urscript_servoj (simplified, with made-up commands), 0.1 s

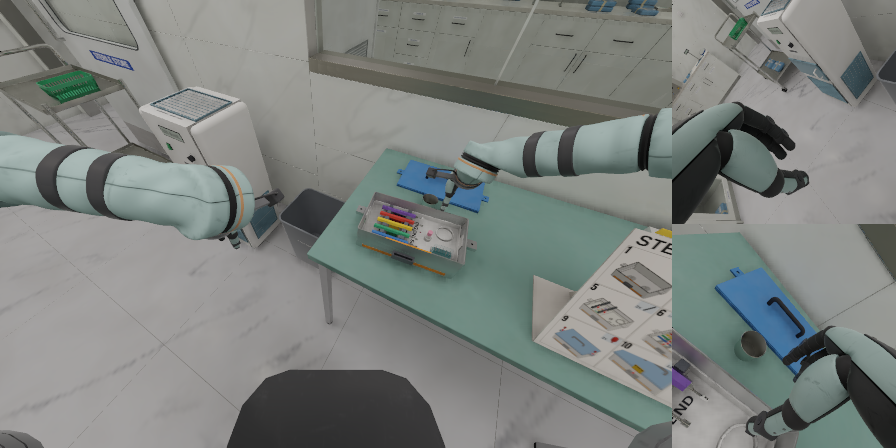R joints 107 63 -122 94 -127 55 -101, 589 -308 132, -6 3 -100, 89 -45 -6, 44, tips 13 0 105, 12 78 106, 6 37 63. L joints 95 65 -79 139 129 -142 -163, 387 204 226, 0 0 -100, -64 -76 0, 24, tips 12 -21 105, 18 -57 105, 4 -57 105. Torso joints 241. Base. Head 0 44. Camera 142 0 580, 62 0 -78, 0 -100 0
right: servoj([1.8719, 1.1017, -2.1294, 1.6346, -2.2187, 0.9655, -1.7544])
right: rq_move(115)
right: set_thumb([0.013, 0.000, 0.105])
right: set_index([0.012, 0.078, 0.106])
right: set_middle([0.006, 0.037, 0.063])
left: servoj([1.6591, 1.1366, -1.3761, 2.4268, 2.2464, -2.4810, -2.8464])
left: rq_move(181)
left: set_thumb([0.012, -0.021, 0.105])
left: set_index([0.018, -0.057, 0.105])
left: set_middle([0.004, -0.057, 0.105])
set_torso([0.241])
set_base([0.000, 0.000, 0.0000])
set_head([0.0015, 0.7688])

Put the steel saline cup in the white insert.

right: servoj([1.8008, 0.9837, -2.0917, 1.3782, -2.1282, 0.9213, -1.8468])
right: rq_move(116)
right: set_thumb([0.013, 0.001, 0.105])
right: set_index([0.012, 0.077, 0.106])
left: rq_move(182)
set_base([0.000, 0.000, -0.0001])
